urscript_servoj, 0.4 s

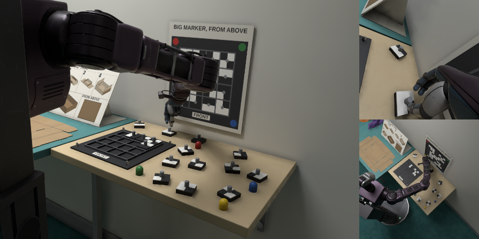R joints 72 39 -87 67 81 -40 -3, 628 -180 51, 0 -1 -100, 86 51 0, 23, tips 13 21 105, 20 57 105, 5 57 105, -8 34 55, -18 33 50. Torso joints 643. Base. Camera -483 -465 404, 94 21 -28, 23 -97 6
servoj([1.2549, 0.6836, -1.5208, 1.1722, 1.4217, -0.6965, -0.0477])
rq_move(182)
set_thumb([0.013, 0.021, 0.105])
set_index([0.020, 0.057, 0.105])
set_middle([0.005, 0.057, 0.105])
set_ring([-0.008, 0.034, 0.055])
set_little([-0.018, 0.033, 0.050])
set_torso([0.643])
set_base([0.000, 0.000, 0.0000])

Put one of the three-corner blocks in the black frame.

servoj([1.2214, 0.6698, -1.5188, 1.1438, 1.4173, -0.6654, -0.0656])
rq_move(201)
set_thumb([0.013, 0.028, 0.104])
set_index([0.020, 0.055, 0.105])
set_middle([0.005, 0.054, 0.104])
set_little([-0.018, 0.033, 0.049])
set_base([0.000, 0.000, 0.0004])
